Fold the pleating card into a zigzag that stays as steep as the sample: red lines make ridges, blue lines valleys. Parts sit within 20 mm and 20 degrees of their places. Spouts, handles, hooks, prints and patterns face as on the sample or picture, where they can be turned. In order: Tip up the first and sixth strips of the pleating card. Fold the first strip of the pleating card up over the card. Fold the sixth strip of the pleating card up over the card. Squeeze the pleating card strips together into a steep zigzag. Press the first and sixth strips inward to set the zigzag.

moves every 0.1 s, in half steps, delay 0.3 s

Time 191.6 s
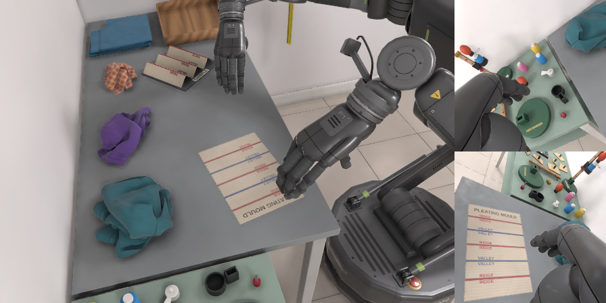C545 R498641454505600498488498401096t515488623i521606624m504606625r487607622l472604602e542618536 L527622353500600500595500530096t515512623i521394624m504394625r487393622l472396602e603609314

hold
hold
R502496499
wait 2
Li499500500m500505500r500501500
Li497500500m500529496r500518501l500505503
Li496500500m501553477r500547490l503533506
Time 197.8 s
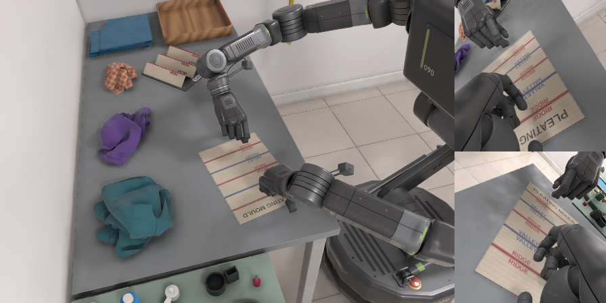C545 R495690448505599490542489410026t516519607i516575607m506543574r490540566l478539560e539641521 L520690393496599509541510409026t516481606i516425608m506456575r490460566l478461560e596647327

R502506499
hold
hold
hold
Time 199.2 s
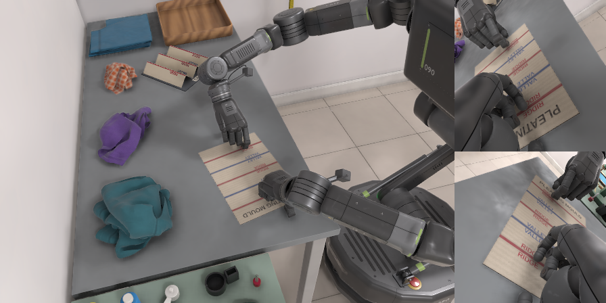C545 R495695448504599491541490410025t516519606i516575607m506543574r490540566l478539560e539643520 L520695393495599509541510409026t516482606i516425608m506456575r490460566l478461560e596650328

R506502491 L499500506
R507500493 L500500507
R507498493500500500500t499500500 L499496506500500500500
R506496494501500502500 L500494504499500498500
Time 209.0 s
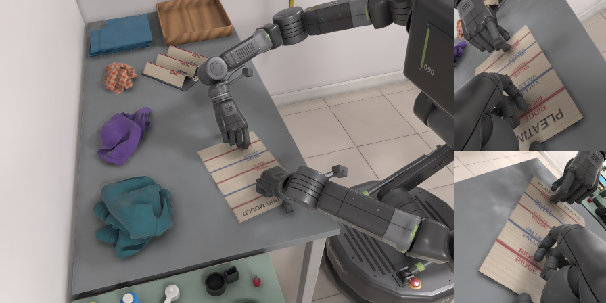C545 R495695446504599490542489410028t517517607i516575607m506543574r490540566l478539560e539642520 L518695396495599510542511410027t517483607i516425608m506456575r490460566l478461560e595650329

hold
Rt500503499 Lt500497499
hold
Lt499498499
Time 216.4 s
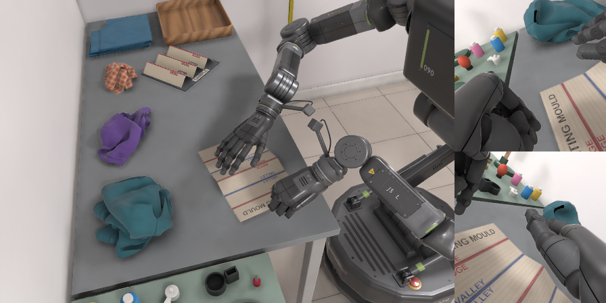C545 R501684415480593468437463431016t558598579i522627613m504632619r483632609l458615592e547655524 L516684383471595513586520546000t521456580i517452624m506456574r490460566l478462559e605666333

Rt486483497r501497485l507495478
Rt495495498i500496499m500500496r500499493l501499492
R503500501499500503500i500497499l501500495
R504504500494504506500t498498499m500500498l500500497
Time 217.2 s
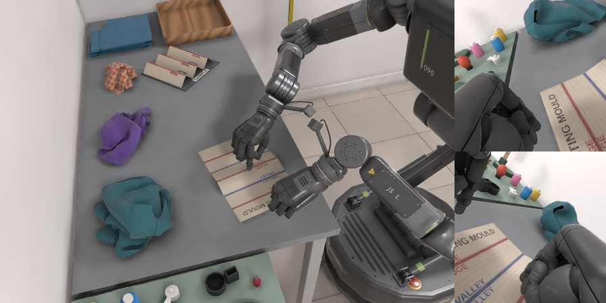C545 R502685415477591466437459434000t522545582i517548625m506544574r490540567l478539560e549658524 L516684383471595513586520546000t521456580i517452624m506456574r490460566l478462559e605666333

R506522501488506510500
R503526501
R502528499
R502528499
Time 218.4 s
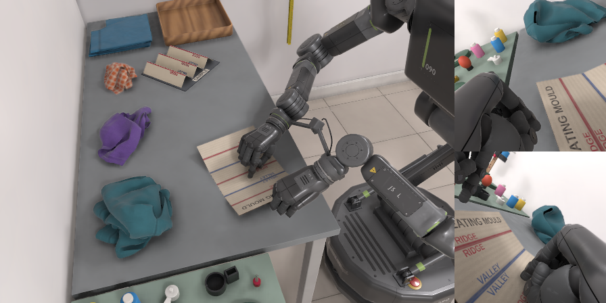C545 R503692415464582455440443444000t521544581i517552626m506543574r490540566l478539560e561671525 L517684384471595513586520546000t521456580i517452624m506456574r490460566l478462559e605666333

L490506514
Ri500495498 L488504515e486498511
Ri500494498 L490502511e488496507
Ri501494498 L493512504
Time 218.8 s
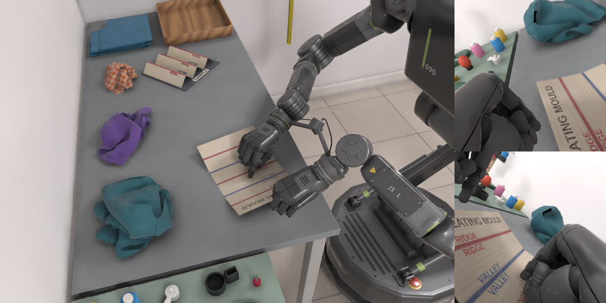C545 R503692415463581455441442444000t521544581i517551626m506543574r490540566l478539560e561671525 L517684384471595513586520546000t521456580i517452624m506456574r490460566l478462559e605666334

Ri501493498 L497526499500500500500
L499530498i500502500
Ri501492497 L497530502
Ri501491497 L494520506507500503500i500501500
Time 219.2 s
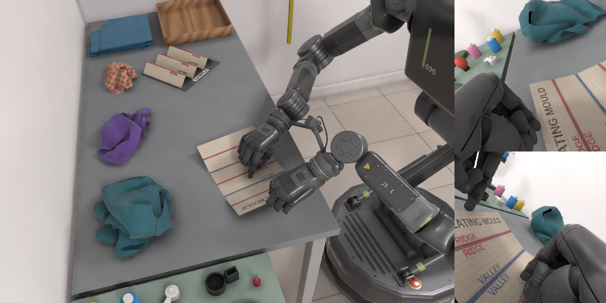C545 R503692415463581455441442444000t521544581i517551625m506543574r490540566l478539560e561671524 L516686386471595512586520547000t521456580i517452624m506456574r490460566l478462559e603666336

L492510510510500505500i500499500
L491502515513502506500
Ri502491497 L488500519514502508500
L490500518513502506500
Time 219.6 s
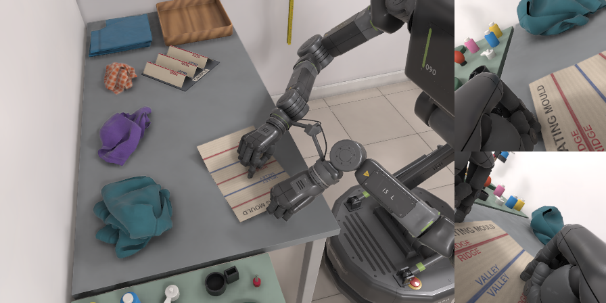C545 R502692415463581455441442444000t521544581i517550625m506543574r490540566l478539560e561671524 L516691386471595513586520547000t521456580i517453624m506456574r490460566l478462559e605668336

Ri502491497 L491500515510500505500i500501500
L492500510507500503500
Ri501490496 Li500501500
Li500499500
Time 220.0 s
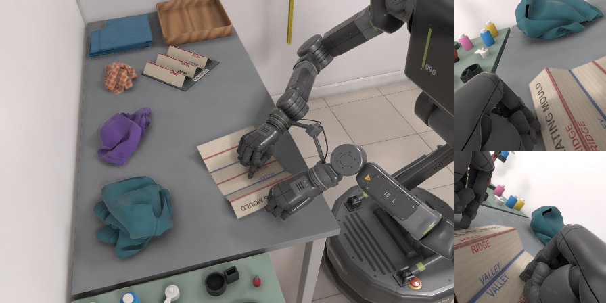C545 R502692415463581455441442444000t521544581i517549625m506543574r490540566l478539560e561671524 L514691389467592521585520548000t521456580i517452624m506456574r490460566l478462559e607670337

Li500499500
Ri502489496
L497500502i500498501
R500534500i502488495 L494500509499502498500
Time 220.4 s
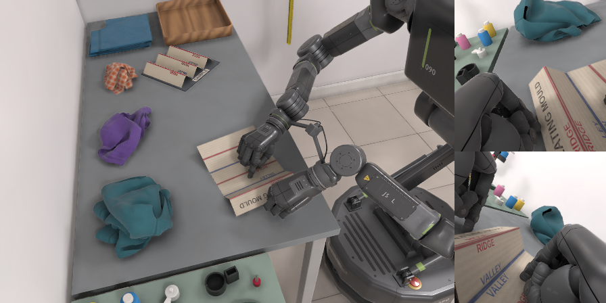C545 R502692415463581455441442444000t521544581i517550625m506543574r490540566l478539560e561671524 L514691390465591523585520549000t521456580i517453624m506456574r490460566l478462559e607671337

R500528500 L490500518i500497501
R500524500 L485500526e479498516
R500522500i502488495 L483500530503500501500
R501522502i502487495 L481500531505500504500
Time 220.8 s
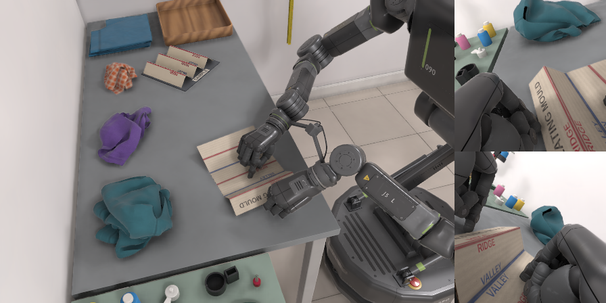C545 R502692415463582455441442444000t521544581i517549625m506543574r490540566l478539560e561671524 L514691391466591523585520549000t521456580i517453624m506456574r490460566l478462559e607671338

L484500531508500505500i499498501
L488498529509500504500
L491498523509500504500
L498494501507500503500
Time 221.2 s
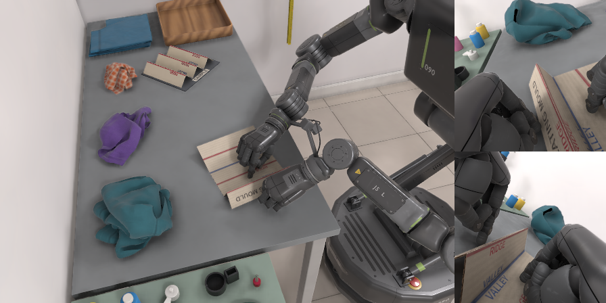C545 R502692415464582456440443443000t521544581i517548625m506543574r490540566l478539560e560670524 L510692396465590525585519549000t521456580i518453624m506456574r490460566l478462559e603671342

L509488480505500504500
R504518502i502490496 L517484463504500502500
R504514502 L519484459504500502500i500501500e528488461
R504510502 L516488466
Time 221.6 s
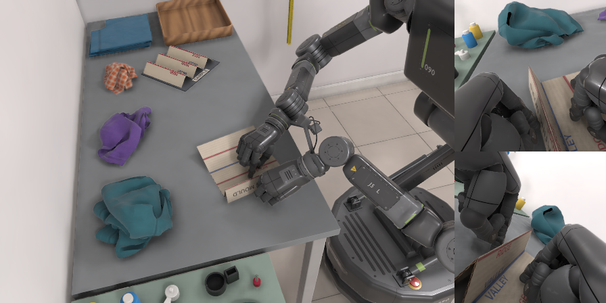C545 R502692415464582456440443443000t521544580i517547624m506543574r490540566l478539560e560670524 L509691401463588530585518550000t521456580i517451625m506456574r490460566l478462559e603673344

R503502501504498495500 L513492475
R502494499509490492500
R498484501516480488500
R490480514521474484500i500495498
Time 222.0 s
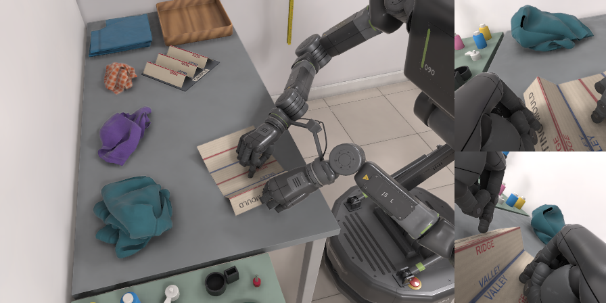C545 R502692415464583457440444443000t521544580i518546624m506543574r490540566l478539560e559669524 L512688393461586532584519550000t521456580i517452625m506456574r490460566l478462559e608671337

R483480525524472485500i500499500
R481492531525472487500i499504502
R484506527523474488500i499505502e456406502
R489518516520476490500i499502501 L501500502
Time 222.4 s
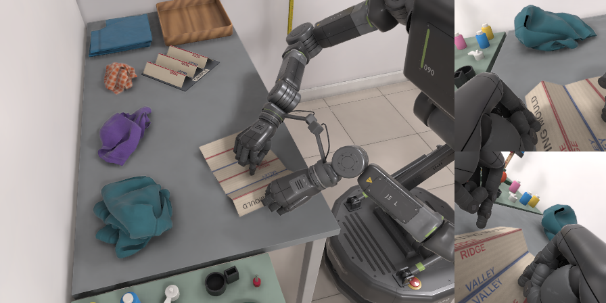C545 R501690417478590463444457429000t521543580i518542622m506543574r490540566l478539560e547652528 L512688392462587532584519550000t521456580i517452624m506456574r490460566l478462559e609671336

R493524507516480492500i500503501 L499500503
R500518500508488495500i500502501
hold
Ri499503501 L500500500
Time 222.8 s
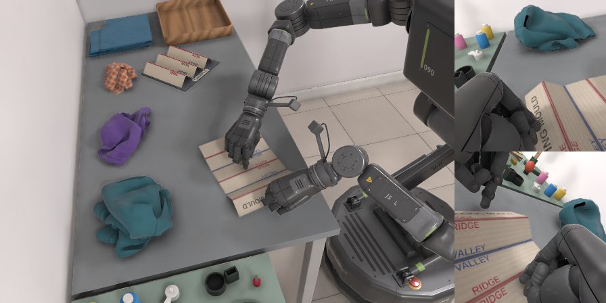C545 R498691421491596474456473414000t521544580i517546624m506543574r490540566l478539560e540637526 L512688392462587532584519550000t521456580i517452624m506456574r490460566l478462559e608671337

Ri499503501
Ri499504501 L498498501
L494500513503500501500
L488500526
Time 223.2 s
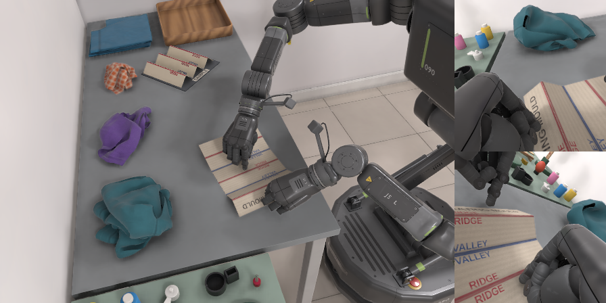C545 R498691421493597475459475412000t521544580i518546624m506543574r490540566l478539560e539636526 L512688392462587532584519550000t521456580i517452624m506456574r490460566l478462559e608671337

L487502532504500502500
L487502532506500501500
Ri499505502 L485506536506502501500
L482508539504502500500
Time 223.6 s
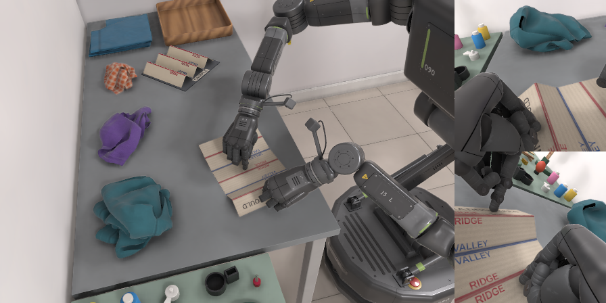C545 R498691421493597476459475412000t521544580i518546624m506543574r490540566l478539560e539636526 L511687395461586533584519551000t521456580i517453624m506456574r490460566l478462559e607672339

Ri499506502 L485512540504500500500e483506525
Ri499506502 L485504533506500501500
L488496529507500503500
Ri499507502 L489494528509500504500
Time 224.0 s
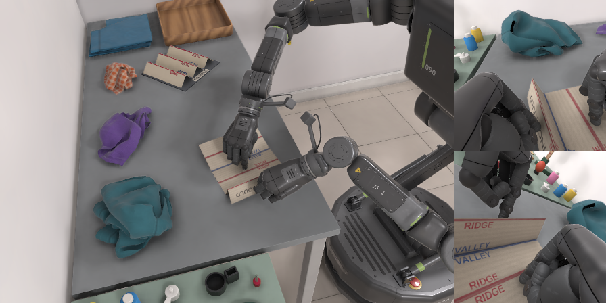C545 R498691421493597476459475412000t521544580i517546624m506543574r490540566l478539560e539636526 L508687402460584536584518551000t521456580i517453624m506456574r490460566l478462559e604673344

L489500528509500504500i500499500
Ri498507502 L489504524508500505500
L491508523
L492512517i499497501
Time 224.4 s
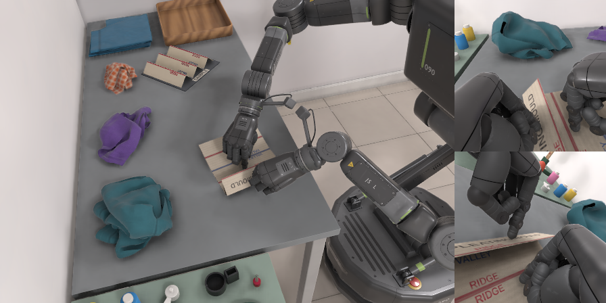C545 R498691422493597476459475412000t521544580i518547624m506543574r490540566l478539560e539636526 L505686408458581540584517552000t521456580i517452625m506456574r490460566l478462559e601674348

Ri498507502 L495510510
hold
Ri498508502 L498498501499500498500i499497501
R503516501 L498492501496500498500
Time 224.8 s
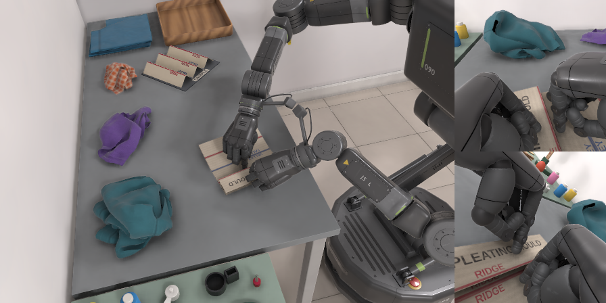C545 R498691422493597475459475412000t521544580i517547624m506543574r490540566l478539560e539636526 L503688413457579543583517553000t521456580i517453624m506456574r490460566l478462559e600676352

R503506501 L498480504493500497500
R501492502 L497470507492502498500
R497476511502502499500i498508502 L498468508487506499500i500499500e473478498
R492460521497504499500i499503501 L500470507481510503500e474474493
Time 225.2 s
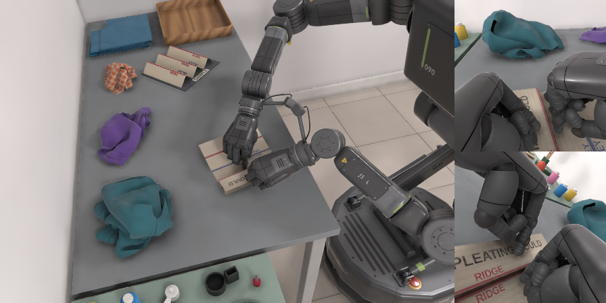C545 R498691422493597476459475412000t521544580i517548625m506543574r490540566l478539560e539636526 L503687413458581540583518552000t521456580i517451625m506456574r490460566l478462559e598675353

R487456536495512496500i500498499 L501476509475512506500
R483460544492518495500i501496499 L499484513474514507500i499497501
R480468551491524494500 L496490517475514509500i500503499
R476476555493530493500 L496494517475512509500
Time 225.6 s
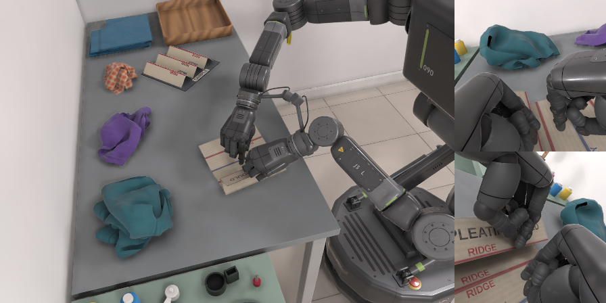C545 R496686425493597476456475413000t521544580i516552626m506543574r490540566l478539560e540634528 L502682414459585534586523546000t521456580i517450625m506456574r490460566l478462559e594672353

R474484559493532493500 L496500519475512509500i500503499
R473490562493530493500i500499500 L492508521473510510500i500501500
R475494561494530490500e522490531 L493514523474510512500
R476494553495530492500 L496516519475508513500i500500501
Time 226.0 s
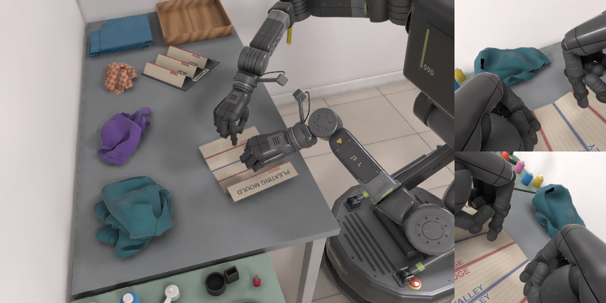C545 R491680437493596471440473425000t521544580i517549625m506543574r490540566l478539560e544632537 L501680418456587521588536532000t521456580i517452624m506456574r490460566l478462559e591668353

R484498538497528492500 L499520513479506511500
R491504527498526494500 L501524509480504510500
R493508519498524494500 L502524506485504510500e499504506
R493512516500524493500 L502524503490504506500e501504502
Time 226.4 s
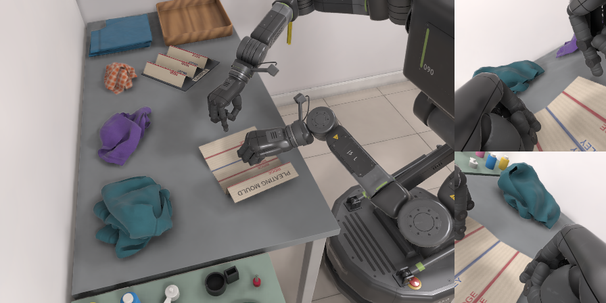C545 R485679450492595468422475443000t521544580i517548625m506543574r490540566l478539560e550630544 L499684422449586506585549517000t521456580i517453624m506456574r490460566l478462559e588668357

R496516512501522494500 L500526500495502503500e505506504
R499516506502520496500 L502528499e506510506
R501510502501512497500 L503528501e506510506
L503528498e508510505
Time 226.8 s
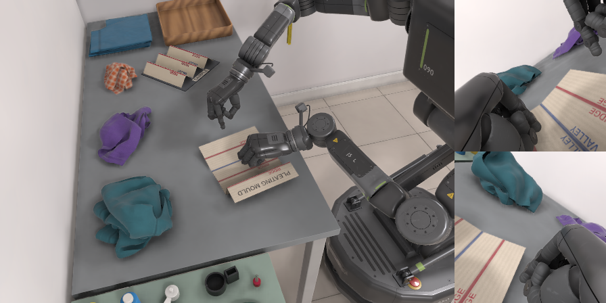C545 R484682453492595469412479458000t521544580i517548625m506543574r490540566l478539560e551632545 L499690423445584500583554510000t521456580i517453624m506456574r490460566l478462559e589669358

L503532498e508508505
L501540497
L501540497
hold
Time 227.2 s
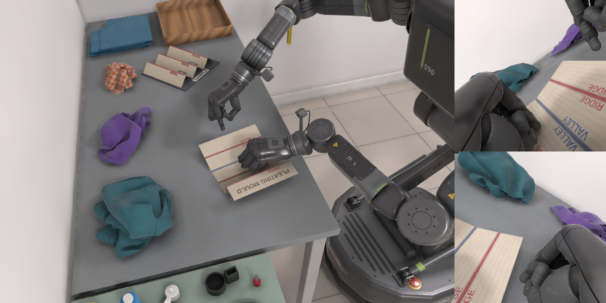C545 R484683454491595470409480463000t521544580i517548625m506543574r490540566l478539560e551634544 L499692423444583501582556510000t521456580i517452625m506456574r490460566l478462559e590670358

hold
hold
Li501504499
Li501505499
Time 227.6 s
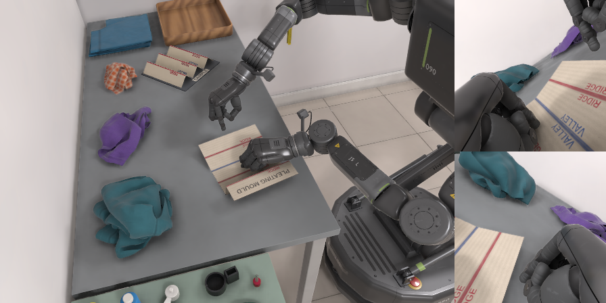C545 R484683454491595470410480463000t521544580i517548625m506543574r490540566l478539560e551634544 L499693423443582501581557510000t521456580i517449626m506456574r490460566l478462559e590671358

R494502499 Li501506498
R492502498 Li501507498
Li501506498
Li501507498
R496502498 Li501508497
hold
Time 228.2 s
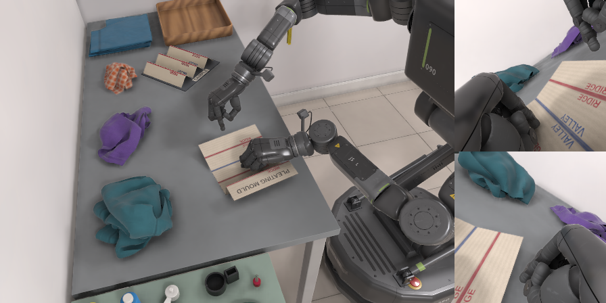C545 R484683454491595470410480463000t521544580i517548625m506543574r490540566l478539560e551634544 L499693423442582501581557510000t521456580i517448626m506456574r490460566l478462559e590671358

R498504497 Li502509497
R499510491 Li502511496
R503516486499502498500
R504512483
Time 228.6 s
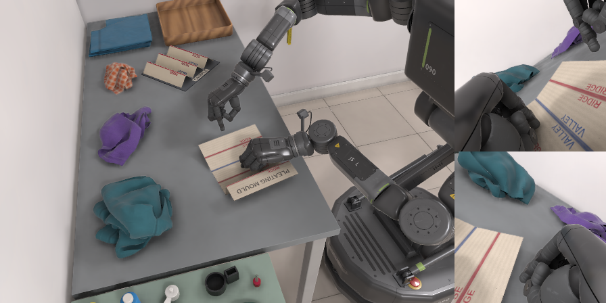C545 R483683454491595470410479463000t521544580i517548625m506543574r490540566l478539560e551634544 L499692423442582501581557510000t521456580i517449626m506456574r490460566l478462559e590671358

R503508486 Li502511496
R500512493
R499524498 Li502512496
R497530499 Li502512495
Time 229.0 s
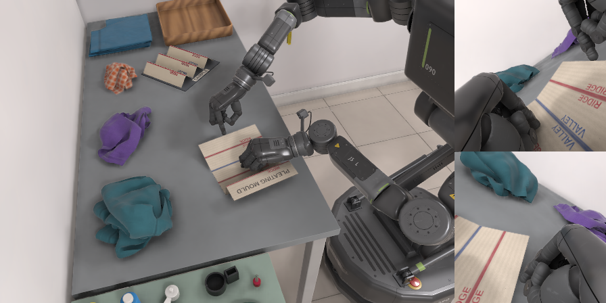C545 R485686451491595470409480464000t521544580i517548625m506543574r490540566l478539560e550636542 L499692423442582501581557510000t521456580i517449625m506456574r490460566l478462559e590671358

R500528496
R501518490496500498500i500499500 Li502510496
R503508486490500495500
R505504482486498492500
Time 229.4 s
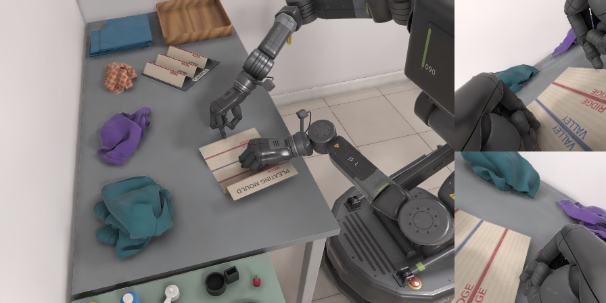C545 R484690452491595470409480464000t521544580i517548625m506543574r490540566l478539560e550637542 L499692423442582501581557510000t521456580i517452625m506456574r490460566l478462559e590671358

R508502479486498492500 Li502512495
R512502474487498494500 Li502512495
R508502476490498495500
R505502485 Li502513495
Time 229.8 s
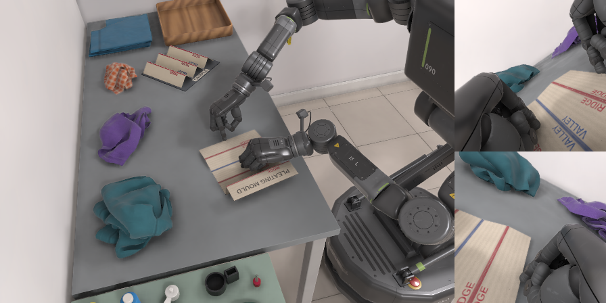C545 R485691451494593464408480465000t521544580i517548624m506543574r490540566l478539560e551639542 L499692423442582501581557510000t521456580i517450625m506456574r490460566l478462559e590671358

Ri500501500
hold
Li503514494
R500502493i499502501 L500538496
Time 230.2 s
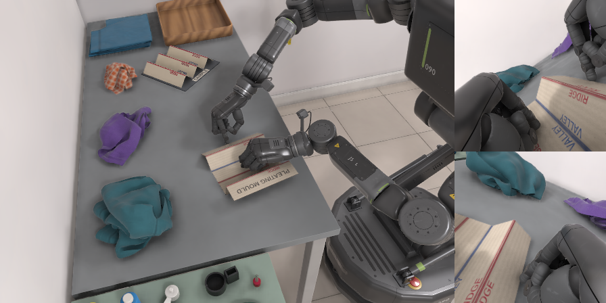C545 R486691448496591458408481466000t521544580i517547624m506543574r490540566l478539560e551640542 L499692423442582501581557510000t521456580i517450625m506456574r490460566l478462559e590671358

R505502485502500499500i500501500 L500532496i502514494
R508502479503500501500i499503501 L499528503500500493500
R512502471500498500500 L502524503i498514493
R515502467496498498500e491506486 L503522501i499514494
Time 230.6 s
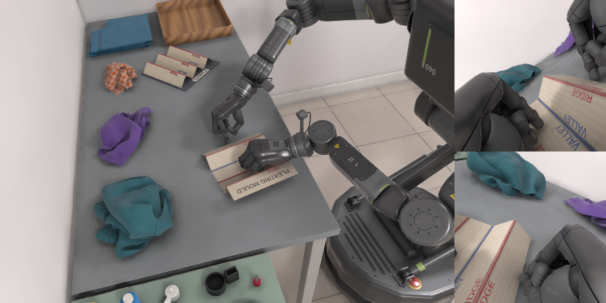C545 R486692447496591459408481466000t521544580i517547624m506543574r490540566l478539560e551640542 L499692422442582500581557511000t521456580i522451625m506456574r490460566l478462559e590671358

R517504463493500497500
R519504462492500495500 L502522496i503514494
R516504466492500495500 Li503513495
R513502475492500495500
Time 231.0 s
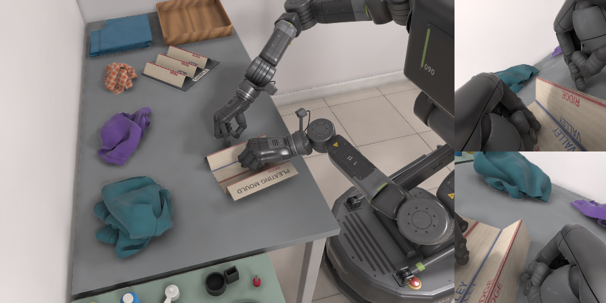C545 R488691442497591458408481466000t521544580i517548625m506543574r490540566l478539560e550641540 L498692423443582501582557511000t521456580i517453624m506456574r490460566l478462559e590671359

R502496496492498495500
R492490517 Li503512495
R484484534496500498500 L505518497
R483482537496500498500 L505514497
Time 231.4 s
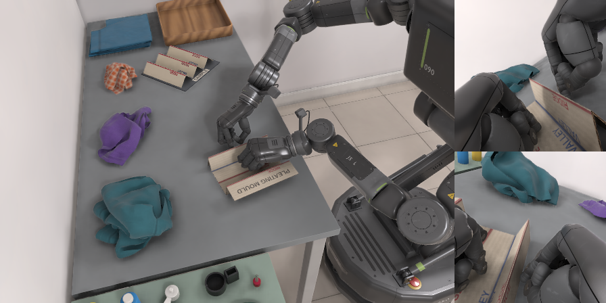C545 R491691437499588453408481467000t521544580i517549625m506543574r490540566l478539560e549644538 L498692423443582501582556511000t521456580i517454624m506456574r490460566l478462559e590670359

R485486533i500499500 L505508497i502511495
R491492523 L505502497500502496500
R496494509i500499500 L504494495500510488500
Ri500499500 L503484493499520479500i501508496
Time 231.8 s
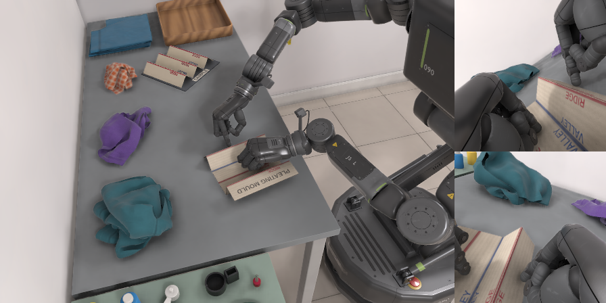C545 R488689443501587450407482467000t521544580i517550625m506543574r490540566l478539560e551640541 L498692423444583500582556511000t521456580i518455623m506456574r490460566l478462559e590670359

L507480481498526475500i501508496e482450450
R503500498 L510480470497528473500i499499500e487442442
L513494464496528472500i499494502
L511506469496528474500i499493503
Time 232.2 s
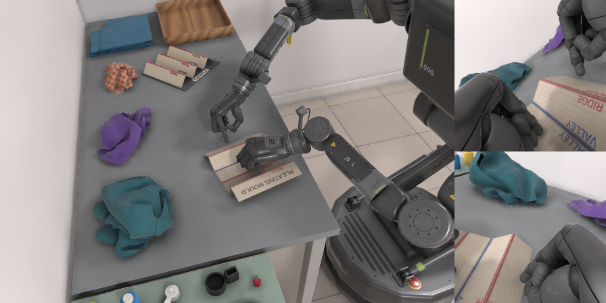C545 R486688446501587450407482467000t521544580i517548625m506543574r490540566l478539560e551638543 L499690422453588505588547502000t521458581i519460622m506456574r490460566l478462559e588667355

R503500498 L507520481496524479500
R504500495 L502524492497520483500
L501518497498512489500i499498501
Li499497501
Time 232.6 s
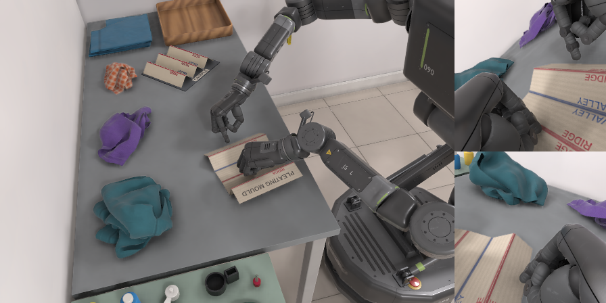C545 R487688445501587450407482467000t521544580i517548624m506543574r490540566l478539560e551638543 L501690416471595509594530483000t521456580i518455624m506456574r490460566l478462559e586657344

Li499496501
hold
hold
hold
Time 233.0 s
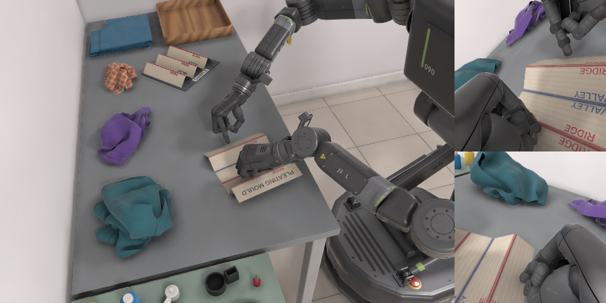C545 R487688445501587450407482467000t521544580i517548624m506543574r490540566l478539560e551638543 L501691416477597510594525475000t521456580i518455624m506456574r490460566l478462559e585653343

R504496500
hold
Li499495502
hold
R502498499 Li499494502
Li499494502
